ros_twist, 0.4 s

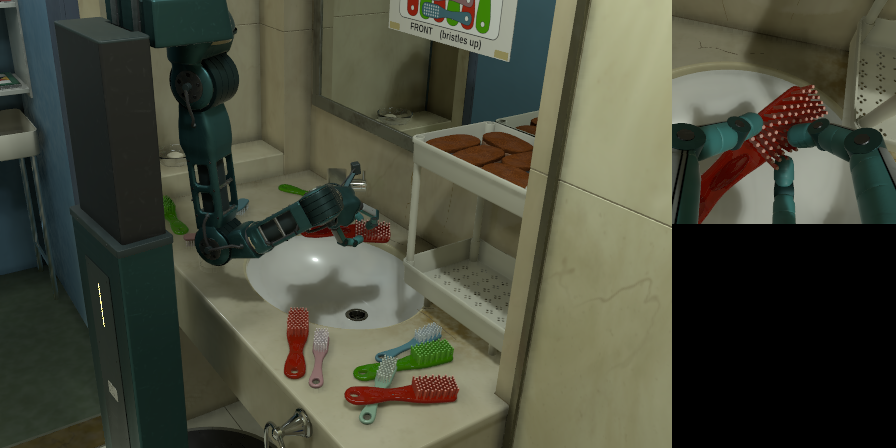R 384 -143 154, 74 6 -67, -22 -92 -33, 30, tips 0 -29 152, 11 6 147, -24 14 152. Base. Camera -583 -1216 855, 57 70 -43, 78 -63 3

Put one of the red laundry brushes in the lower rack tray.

twist: {linear: {x: -0.082, y: -0.171, z: -0.007}, angular: {x: 0.11, y: 0.06, z: -0.51}}
gripper: {position: 0.015}
thumb: {thumb_x: 0.000, thumb_y: 0.000, thumb_z: 0.000}
index: {index_x: 0.000, index_y: 0.000, index_z: 0.000}
middle: {middle_x: 0.000, middle_y: 0.000, middle_z: 0.000}
cmd_vel: {linear: {x: 0.000, y: 0.000}, angular: {z: 0.000}}
